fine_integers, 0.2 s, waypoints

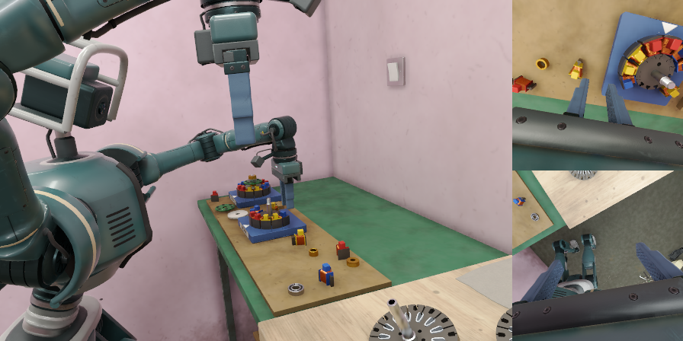R 385 -298 411, 0 0 -100, 0 -100 0, 110. L 478 263 123, -1 0 -100, -22 97 0, 27. Base. Camera 389 -768 465, 1 97 -23, 99 -3 -10
38485,-29790,41059,31412,-3,2,11000,47778,26332,12251,3518,-31147,-36,2703,0,0,0

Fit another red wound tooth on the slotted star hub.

38522,-29840,41039,31422,-7,-4,11000,51135,22155,12141,3314,-31196,-17,2703,-26,18,2
